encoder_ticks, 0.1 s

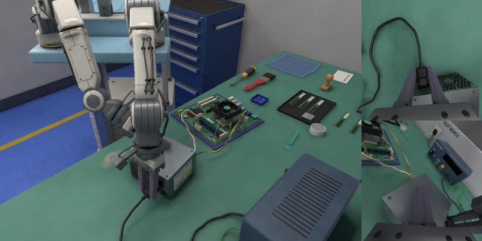R joints -34 62 90 117 40 0, 724 279 952, 19 83 -53, 90 6 42, 0. L joints 7 66 60 5 50 131, 865 237 910, 7 -6 -100, -63 -78 0, 27. Torso joints 797. Camera 1315 335 1491, -80 -2 -60, -2 100 -1
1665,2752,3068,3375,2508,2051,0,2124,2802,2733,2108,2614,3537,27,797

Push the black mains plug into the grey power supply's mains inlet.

1664,2766,3055,3378,2507,2050,0,2129,2797,2749,2110,2603,3532,17,797
